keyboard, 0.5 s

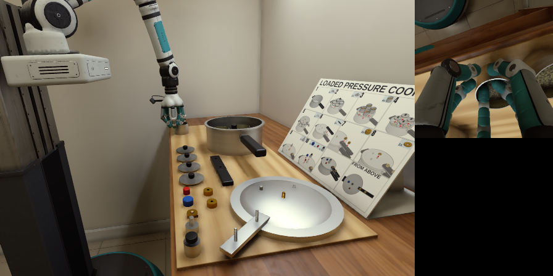R -174 269 1116, 0 100 0, 89 0 45, 26, tips 0 -21 146, 20 -7 147, 12 17 147, -13 18 146, -20 -6 147. Base. Camera 328, -1 30 96, 100 4 0

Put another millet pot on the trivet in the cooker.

> x16 thumb 0 6 0 index -7 3 0 middle -4 -5 0 ring 4 -5 0 little 7 2 0
